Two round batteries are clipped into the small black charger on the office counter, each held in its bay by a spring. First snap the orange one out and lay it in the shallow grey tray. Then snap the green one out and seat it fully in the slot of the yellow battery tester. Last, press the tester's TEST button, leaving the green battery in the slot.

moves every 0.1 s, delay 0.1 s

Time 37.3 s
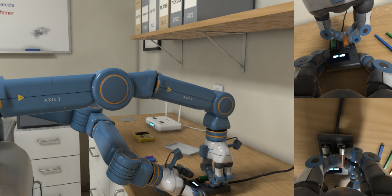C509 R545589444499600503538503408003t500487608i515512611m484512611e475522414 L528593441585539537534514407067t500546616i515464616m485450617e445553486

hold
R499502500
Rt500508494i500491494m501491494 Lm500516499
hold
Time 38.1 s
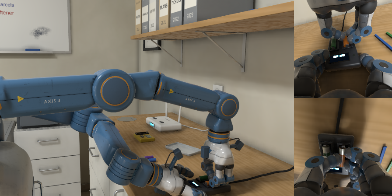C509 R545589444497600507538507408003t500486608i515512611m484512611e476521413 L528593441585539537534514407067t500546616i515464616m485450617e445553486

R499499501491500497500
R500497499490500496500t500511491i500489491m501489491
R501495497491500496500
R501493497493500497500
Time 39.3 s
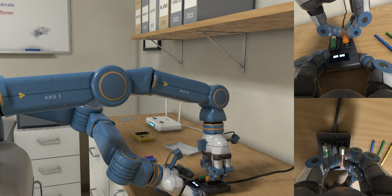C509 R545583445505599489538488408003t500487608i515512611m484512611e472518420 L528593441585539536534514407067t500546616i515464616m485450617e445553486

R490484522503499496500
R487486528504499494500
R484490532505499493500
R482495533506499494500
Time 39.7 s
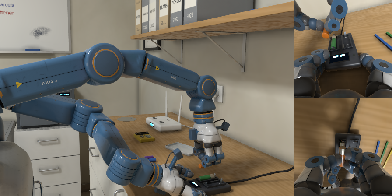C509 R539578457513599495538490408003t500487608i515512611m484512611e466505425 L528593441585539536534514407067t500546616i515464616m485450617e445553486

R481498533506499495500
R480501533505498498500
R479504533503498501500
R479508531500499505500
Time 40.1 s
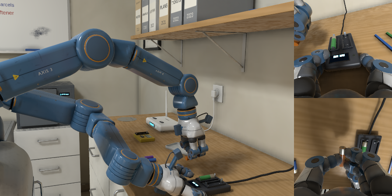C509 R531579471516599503540496409003t500487608i515512611m484512611e460500430 L528593441585539536534514407067t500546616i515464616m485450617e445553486

R478511529498499507500
R477515525497499508500
R476518522497499508500 L500499500
R479520515497499506500 L503500502
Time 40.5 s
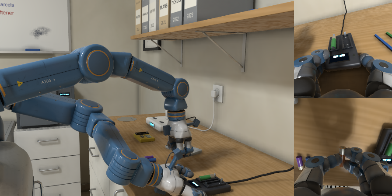C509 R521585483505600499542497409003t500487608i515512611m484512611e459511437 L528593441585539536534514407067t500546616i515464616m485450617e445553486

R483519508498499504500 L507500504
R489513503 L509500505500499500500
R493509500 L510500506
R497506500 L511500507
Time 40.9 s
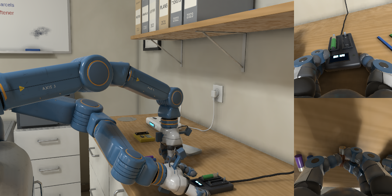C509 R515591485502600497543496410003t500487608i515512611m484512611e458514439 L532593443584539537535514407067t500546616i515464616m485450617e445552485

R499505500 L511499507
R500505500 L509500506
R500504500 L508500504499499500500
hold
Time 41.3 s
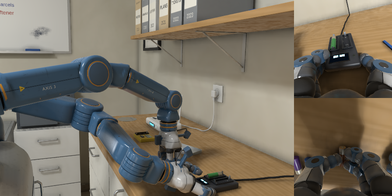C509 R515594485502600497543496410003t500487608i515512611m484512611e458515439 L536593446584539538535514408067t500546616i515464616m485450617e445552485

L501500501500500499500
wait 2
Rt500509493i500491493m500491493 Lt500493499m500512499
Rt500503498i500497498m500497498 Lt500498500m500504500
Rt500499500i500501499m500501499 Lt500501500m500499500
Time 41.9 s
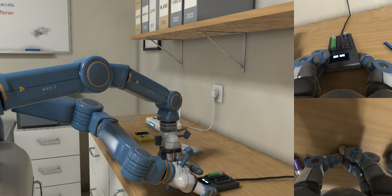C509 R515594485502600497543496410003t500487608i515512611m484512611e458515439 L536593446584539538536514408067t500546616i515464616m485450617e445552485

Rt500498500i500502499m500502499 Lt500501500i500498501m500499500
Rt500497500i500503499m500503499 Lt500502500m500498500
Rt500497500i500504499m500504499 Lt500502500i500496501m500498500
R500500499t500495500i500505499m500505499 Lt500506500i500491501m500494500
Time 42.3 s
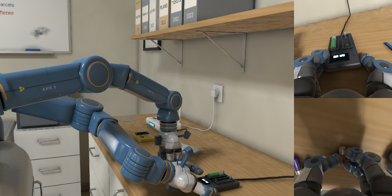C509 R515594485502600497543496410006t500485608i515514610m484514610e458515439 L536593446584539538536514408071t500548616i515462617m485448617e445552485

Lt500510500i500485501m500492500
Rt500496500 Li500485500m500495500
Rt500498500 Li500488500m500499500
Rt500500501 Li500492499
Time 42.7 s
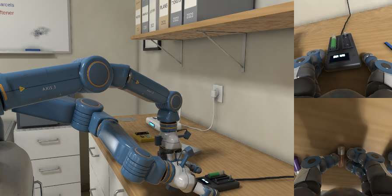C509 R515594485502600497543496410015t500481608i515517609m484517609e458515439 L536593446584539538535514408089t500557616i515449618m485442617e445552485

Rt500501500
Ri500499500m500499500
hold
Li500499500
R500499500
R500498500
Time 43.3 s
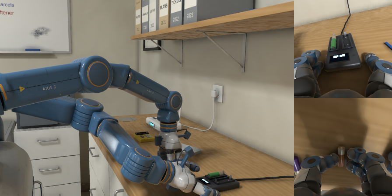C509 R515594485502600497543496410014t500481608i515517609m484517609e458515439 L536593446584539538535514408093t500558616i515443617m485443617e445552485

R500494500
R500489500 L499499499
R502481500501500499500 L498496499
R506473499501500497500 L497493499
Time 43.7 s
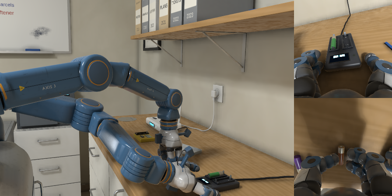C509 R515590485502600497543497410014t500481608i515517609m484517609e458512438 L536593446584539538535514408093t500558616i515443618m485443617e445551485

R516464495502500494500 L494489498
R526459491503501491500 L491487498
R535463485505501489500 L487486497
R539470479505501488500 L485487496
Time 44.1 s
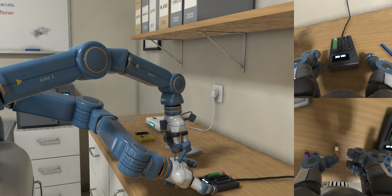C509 R524575482513599501542496409014t500481608i515517609m484517609e458503434 L533588445584539538535514407093t500558616i515443618m485443617e445549488

R541478471504501487500 L486489496e499499505
R540483466504501487500 L487492497
R536489461503501488500 L490495498
R533492456502502489500 L495497499
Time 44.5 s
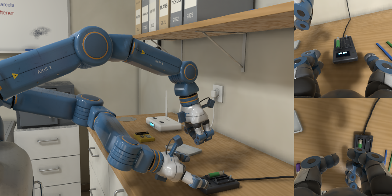C509 R542566469531595508540495408014t500481608i515517609m484517609e461495426 L527584444584539538535514407093t500558616i515443618m485443617e445548490

R528495453501502491500 L498499499
R524498450500501493500
R518501448499501495500
R511502447499501497500
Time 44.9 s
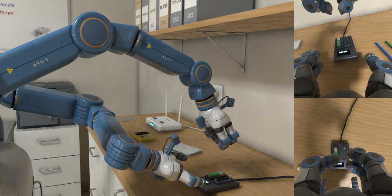C509 R554564448542590508537491408014t500481608i515517609m484517609e464489415 L526583443584539538535514407093t500558616i515443618m485443617e445548490

R504503446499501498500
R498505446
R491506452500501498500
R486506461
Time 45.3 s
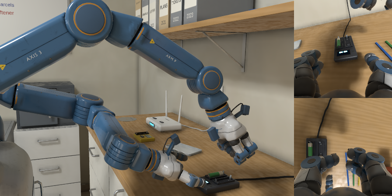C509 R556566425545589506535489407014t500481608i515517609m484517609e464482403 L526583443584539538535514408093t500558616i515443618m485443617e445548490

R486504474500500499500 L499499500
R490502486500500499500
R495501494
R498500498
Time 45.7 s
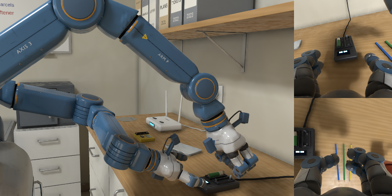C509 R551568415547588507535489407014t500481608i515517609m484517609e462478398 L526583443584539538535514408093t500558616i515443618m485443617e445548490

hold
hold
L499497501499500501500t500498500i500502500m500504500
L497494503499500503500t500492500i500508500m500509500
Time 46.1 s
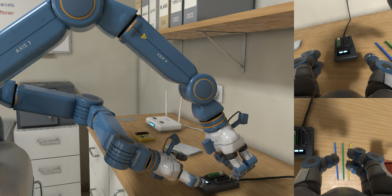C509 R551568414547588507535488407014t500481608i515517609m484517609e462478398 L526583443584539538535513407092t500558616i515443617m485443617e445548490

L496491507498499505500t500488499i500512499m500513499
L494490510496499506500t500488498i500512498m500513497
L493490512495499508500t500488495i500512495m500513494
L492490513495498510500t500487492i500513492m500513493
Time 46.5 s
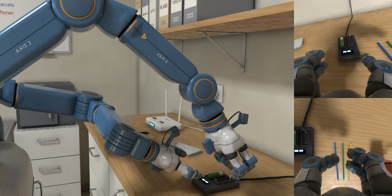C509 R551568415547588507535488407014t500481608i515517609m484517609e462478398 L524579447579549536535512407067t500546614i515456616m485457615e444545495

L491491515494498511500t500488494i500513494m500512495
L490494516494498511500t500489496i500512496m500512497
L491496518494498512500t500489498i500512499m500511499e494498514
L491497517493498512500t500490499i500511499m500511499e494499513
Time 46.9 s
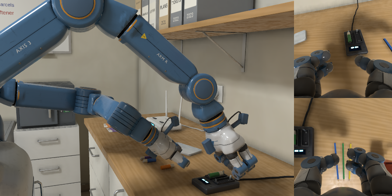C509 R551568415547588507535488407014t500481608i515517609m484517609e462478398 L520576454568565533536509407040t500532609i515469610m485470610e441542502

L491498516493498513500t500487499i500513499m500513499e494499512
L491499517493498513500t500497499i500502499m500502499
L491500517493497513500t500494497i500505498m500504498
L492501518493497513500t500497500i500504500m500504500
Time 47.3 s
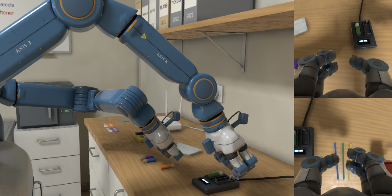C509 R551568415547588507535488407014t500481608i515517609m484517609e462478398 L516576462553580527538506408024t500524607i515477609m485478609e439542507

L492502517492498513500t500496501
L492503517492498513500i500504501
L493503517493498513500t500498499i500502499m500502499
L493504517494498512500t500494496i500506497m500505497e497503504
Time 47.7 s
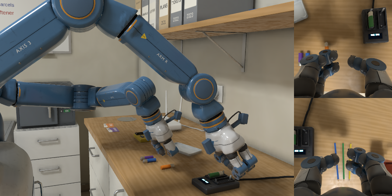C509 R551568415547588507535488407014t500481608i515517609m484517609e462478398 L513577469536592518540503408016t500520608i515482609m485482609e436541510

L493506517494498512500t500499499i500501499m500501499
L494508517494498511500t500497499i500502499m500502499
L495508517494498510500t500497499i500503499m500503499
L496508516494498510500i500502499m500502499
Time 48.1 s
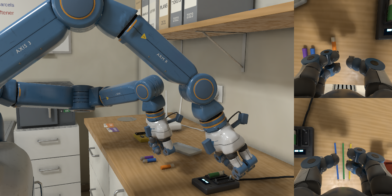C509 R551568415547588507535488407014t500481608i515517609m484517609e462478398 L510580477519598510542501409010t500517606i515484608m485484608e435542512

L497508514496499508500t500503502i500498502m500498502
L498508511497499506500t500503503i500498502
L499506507498499504500
L500503504t500501501i500499501
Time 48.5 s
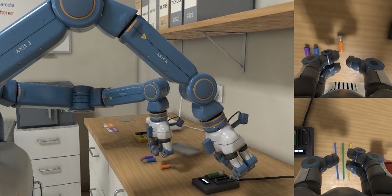C509 R551568415547588507535488407014t500481608i515517609m484517609e462478398 L509584482509599505544500410012t500518608i515484609m485483609e435543512

L500501502500500501500
hold
hold
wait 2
L507508505500501504500
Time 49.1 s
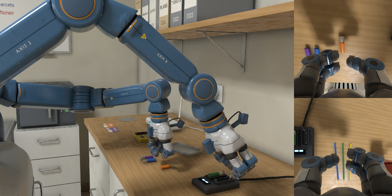C509 R551568415547588507535488407014t500481608i515517609m484517609e462478398 L509584483508600505544501410013t500518608i515483609m485483609e435543512

L514516509499501508500
R500500500 L513517507499501507500
L507514504500500504500
L502512502
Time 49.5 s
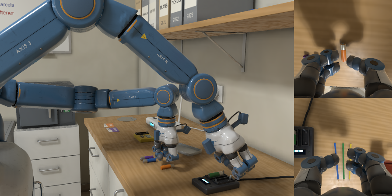C509 R551568415547588507535489407014t500481608i515517609m484517609e462478398 L514590486499600503543503410013t500518608i515483609m485483609e440542504

L500510500500500500500
L500506500
hold
hold
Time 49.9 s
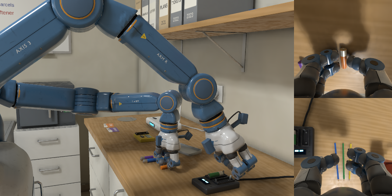C509 R551568415547588507535488407014t500481608i515517609m484517609e462478398 L514594486498600503543504410013t500518608i515483609m485483609e440543503

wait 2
Lt500497500i500503500m500503500
Lt500495500i500506501m500505500
Li500506502m500506501
Lt500495500i500507502m500507502
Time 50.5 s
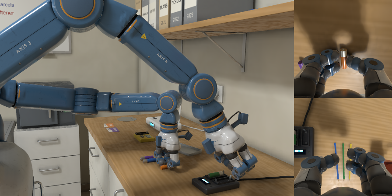C509 R551568415547588507535488407014t500481608i515517609m484517609e462478398 L514594486499600503543504410008t500516608i515486610m485485610e440543503

Lt500495500i500507500m500507501
Lt500498499i500503498m500502498
Lt500498497i500503496m500502496
Lm500502496
